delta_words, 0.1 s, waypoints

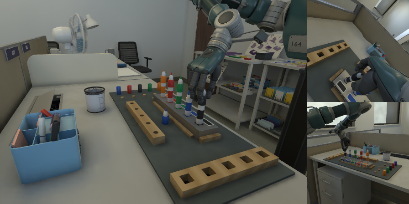R 152 173 499, -1 100 0, -76 -1 -65, 34, tips 15 22 124, 23 71 125, 6 71 125, -10 40 66, -21 39 59. Base. Camera 304, 1 36 93, 100 -3 0

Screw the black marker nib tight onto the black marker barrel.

R away 1 tipaway 0 close 8t501508500i498496500m498495500r500500499l500500500 B500500500
